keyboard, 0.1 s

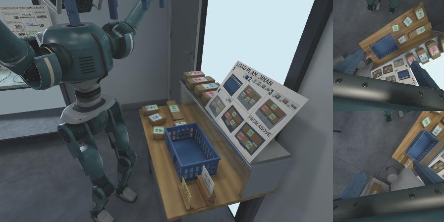R -170 55 506, 0 100 0, 49 0 87, 110. L -48 49 824, 0 100 0, 49 0 87, 110. Base. Camera 775, 0 54 84, 100 0 0

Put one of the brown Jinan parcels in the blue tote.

B 6 0 -0.5
